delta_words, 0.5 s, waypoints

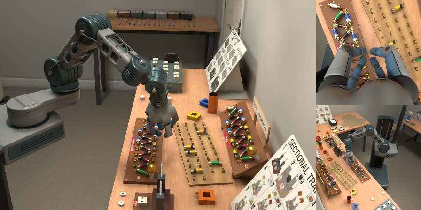R 30 697 1215, 12 92 37, 43 29 -86, 21, tips 0 -21 157, 20 0 157, 0 19 157, -19 0 157. Base. Camera 794, 1 44 90, 100 -1 0

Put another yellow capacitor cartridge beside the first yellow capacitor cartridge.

R right 94 down 8 near 24 tipnear 1 cw 48 tipright 2 open 10t500496500i505500501m500505501r495500501 B500500500
